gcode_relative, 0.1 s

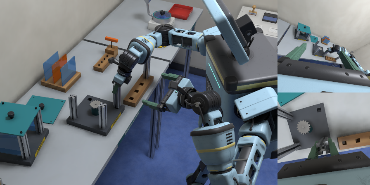R 479 -305 148, 28 -15 -95, -48 -88 0, 30. L 378 196 530, 61 -74 -29, -63 -68 39, 110. Base. Camera 578 1206 1325, -11 -78 -62, -99 11 3

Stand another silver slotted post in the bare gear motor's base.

T1 G91 G1 X0.0 Y0.0 Z-2.3 A0.0 B0.0 C0.0 S0.0
